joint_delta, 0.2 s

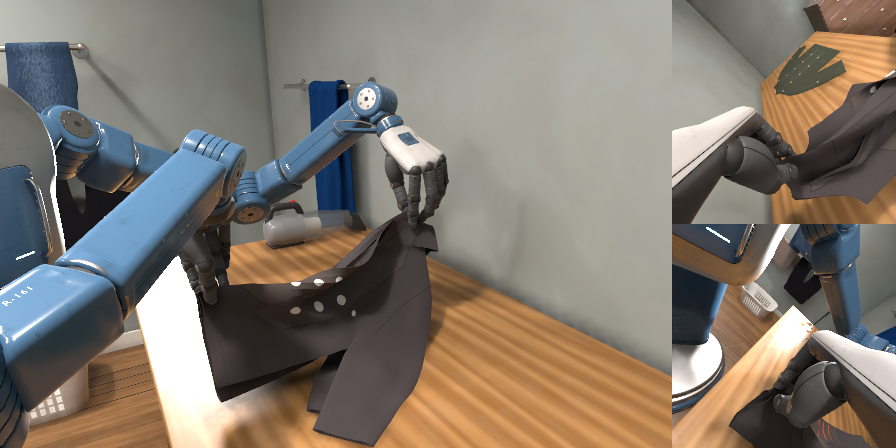R joints 74 13 -75 111 103 -76 -46, 422 178 211, 3 7 -100, -77 64 2, 3, tips 17 46 175, 28 70 178, 5 72 179, -17 70 173, -39 121 157. L joints 36 54 -2 94 75 -90 -31, 730 547 259, 9 5 -99, -76 65 -4, 1, tips 26 -53 177, 36 -78 180, 6 -73 178, -16 -65 171, -39 -72 155. Torso joints 349. Camera 932 -525 572, -32 90 -29, 94 32 -5

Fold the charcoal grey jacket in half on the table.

R492462477503470527532497t508533488i500480491m502487493r500500500l500506498 L424532557505531508475499t500461483i491528488m501512494r500500500l500500500
